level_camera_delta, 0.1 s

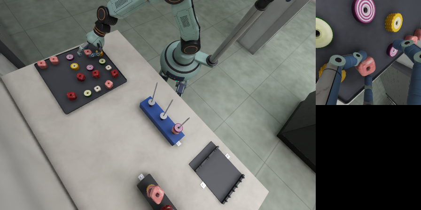R -293 710 626, -51 82 -27, -86 -45 23, 69, tips 0 -12 147, 50 29 147, -51 29 147. Base. Camera 743, 15 90 42, 99 -16 0

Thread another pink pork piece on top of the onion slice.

R500500500500500500491t500504500i500500500m509495500 B500500500
